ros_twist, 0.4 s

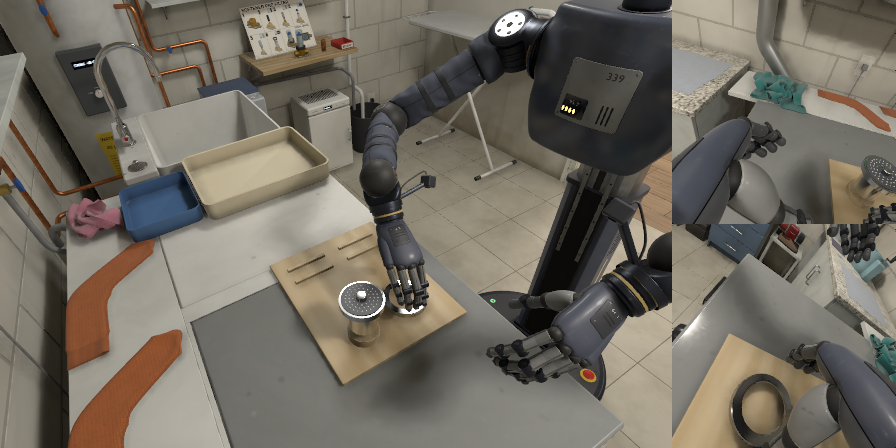R 525 -50 71, 0 0 -100, 24 97 0, 96, tips 15 -15 122, 21 108 123, 4 109 124, -13 110 121, -28 107 101. L 550 189 201, 30 -68 -67, -91 -41 0, 83, tips 15 2 125, 21 -96 125, 4 -96 125, -12 -96 122, -28 -98 106. Base. Camera 904 351 684, -38 -67 -64, -84 54 -8

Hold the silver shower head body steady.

right_twist: {linear: {x: 0.003, y: 0.001, z: -0.081}, angular: {x: 0.00, y: 0.00, z: 0.00}}
right_gripper: {position: 0.096}
right_thumb: {thumb_x: 0.000, thumb_y: 0.000, thumb_z: 0.000}
right_index: {index_x: 0.000, index_y: 0.000, index_z: 0.000}
right_middle: {middle_x: 0.000, middle_y: 0.000, middle_z: 0.000}
right_ring: {ring_x: 0.000, ring_y: 0.000, ring_z: 0.000}
right_little: {little_x: 0.000, little_y: 0.000, little_z: 0.000}
left_twist: {linear: {x: 0.000, y: 0.000, z: 0.000}, angular: {x: 0.00, y: 0.00, z: 0.00}}
left_gripper: {position: 0.083}
left_thumb: {thumb_x: 0.000, thumb_y: 0.000, thumb_z: 0.000}
left_index: {index_x: 0.000, index_y: 0.000, index_z: 0.000}
left_middle: {middle_x: 0.000, middle_y: 0.000, middle_z: 0.000}
left_ring: {ring_x: 0.000, ring_y: 0.000, ring_z: 0.000}
left_little: {little_x: 0.000, little_y: 0.000, little_z: 0.000}
cmd_vel: {linear: {x: 0.000, y: 0.000}, angular: {z: 0.000}}
